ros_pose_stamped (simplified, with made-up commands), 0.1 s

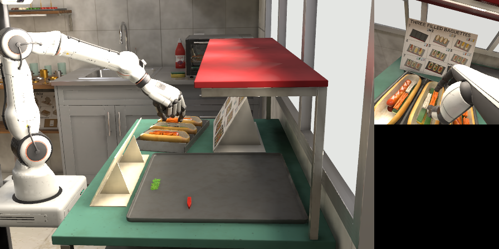R 516 324 84, 8 36 -93, 98 -20 0, 29, tips 23 32 177, 21 100 178, 9 64 89, -14 61 79, -31 60 72. Base. Camera 720 -1406 540, -8 96 -27, 100 8 -2
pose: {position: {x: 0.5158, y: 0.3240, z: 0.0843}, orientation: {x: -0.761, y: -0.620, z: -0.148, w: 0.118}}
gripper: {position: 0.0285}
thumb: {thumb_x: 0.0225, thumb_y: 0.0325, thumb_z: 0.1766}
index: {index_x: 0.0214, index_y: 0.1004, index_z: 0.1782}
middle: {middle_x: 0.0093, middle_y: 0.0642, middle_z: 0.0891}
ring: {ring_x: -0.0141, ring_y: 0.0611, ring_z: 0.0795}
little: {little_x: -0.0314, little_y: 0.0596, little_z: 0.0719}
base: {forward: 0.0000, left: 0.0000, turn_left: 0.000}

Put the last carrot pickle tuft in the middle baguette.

pose: {position: {x: 0.5153, y: 0.3232, z: 0.0809}, orientation: {x: -0.761, y: -0.620, z: -0.149, w: 0.119}}
gripper: {position: 0.0134}
thumb: {thumb_x: 0.0234, thumb_y: 0.0405, thumb_z: 0.1749}
index: {index_x: 0.0223, index_y: 0.0926, index_z: 0.1769}
middle: {middle_x: 0.0093, middle_y: 0.0643, middle_z: 0.0890}
ring: {ring_x: -0.0145, ring_y: 0.0607, ring_z: 0.0797}
little: {little_x: -0.0309, little_y: 0.0596, little_z: 0.0718}
